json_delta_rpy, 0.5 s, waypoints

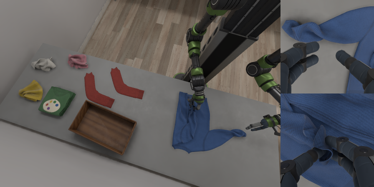R 415 -71 850, 31 11 -95, -71 -64 -30, 0, tips 0 -9 145, 12 5 147, -12 6 147. L 446 302 932, 34 -24 -91, 36 -86 37, 25, tips 0 22 146, 12 -20 147, -12 -21 147. Base. Camera 796 -367 1835, -32 -12 -94, -37 93 1

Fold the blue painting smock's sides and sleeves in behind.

{"right": {"position": {"x": -11.6, "y": -20.3, "z": -20.4}, "rotation": {"roll": 3.0, "pitch": -2.3, "yaw": -5.6}, "thumb": {"thumb_x": 0.0, "thumb_y": 25.7, "thumb_z": -15.5}, "index": {"index_x": 0.0, "index_y": -21.6, "index_z": -12.5}, "middle": {"middle_x": 0.0, "middle_y": -21.7, "middle_z": -11.9}}, "left": {"position": {"x": 0.1, "y": 0.2, "z": -0.1}, "thumb": {"thumb_x": 0.0, "thumb_y": 0.2, "thumb_z": 0.1}, "index": {"index_x": 0.0, "index_y": -0.2, "index_z": 0.0}, "middle": {"middle_x": 0.0, "middle_y": 0.1, "middle_z": 0.1}}}
